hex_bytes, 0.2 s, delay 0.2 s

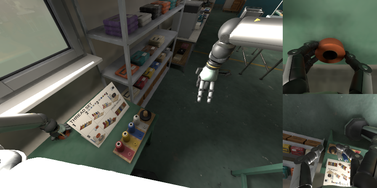R 336 426 425, 1 100 3, -16 3 -99, 34, tips 0 -27 145, 23 103 129, 0 25 147, -23 102 130. L -615 822 310, -22 97 14, -56 0 -83, 72, tips 0 46 145, 23 -37 147, 0 -44 147, -23 -38 146. Base. Camera 1647, 0 75 66, 100 0 0

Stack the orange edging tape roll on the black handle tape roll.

800800800800800800BB78008008008008008008008008008008008008E18AA70481680886A8BA800800800800800800800800800800800800800800800
